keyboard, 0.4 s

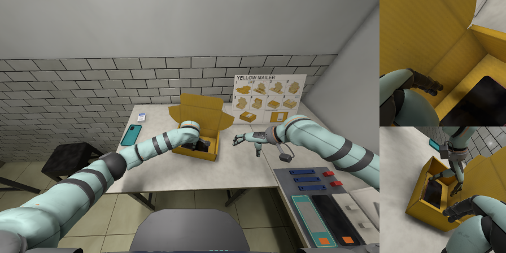R 236 460 282, 0 100 0, -82 0 58, 81, tips 13 -10 103, 18 89 104, 3 89 105. L 33 554 398, 0 100 0, -23 0 -97, 81, tips 12 11 103, 18 -88 105, 3 -90 105. Base. Head 0 46. Camera 1465, 0 75 66, 100 0 0

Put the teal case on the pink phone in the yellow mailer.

L> a37 r55 s7 k1 e6 l1
